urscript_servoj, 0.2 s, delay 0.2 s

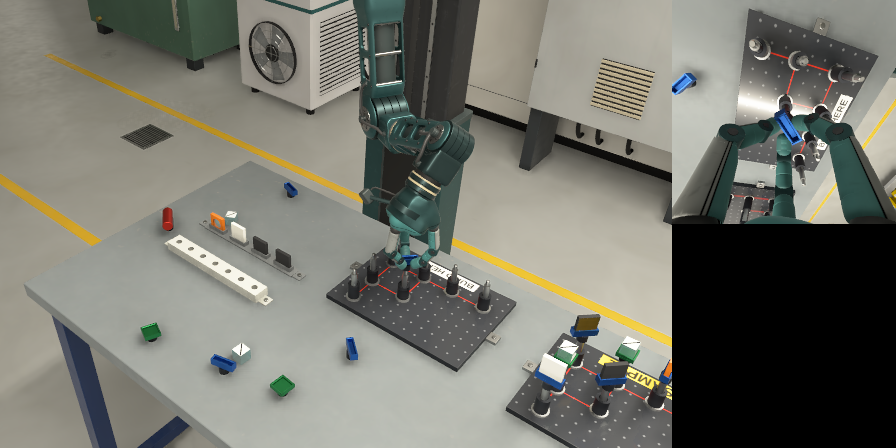R joints -62 6 107 -38 -101 -117, 292 262 965, -4 -3 -100, -97 24 3, 14, tips 0 -13 152, 17 10 153, -12 7 152. Torso joints 832. Base. Camera 1156 784 1768, -63 -51 -59, -64 77 2
servoj([-1.0845, 0.0992, 1.8628, -0.6706, -1.7562, -2.0334])
rq_move(230)
set_thumb([0.000, -0.013, 0.152])
set_index([0.017, 0.010, 0.153])
set_middle([-0.012, 0.007, 0.152])
set_torso([0.832])
set_base([0.000, 0.000, 0.0000])

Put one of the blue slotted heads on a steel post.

servoj([-1.0832, 0.0855, 1.8387, -0.6658, -1.7155, -2.0085])
rq_move(255)
set_thumb([0.001, -0.010, 0.151])
set_index([0.008, 0.002, 0.149])
set_middle([-0.008, 0.008, 0.151])
set_base([0.000, 0.000, -0.0001])
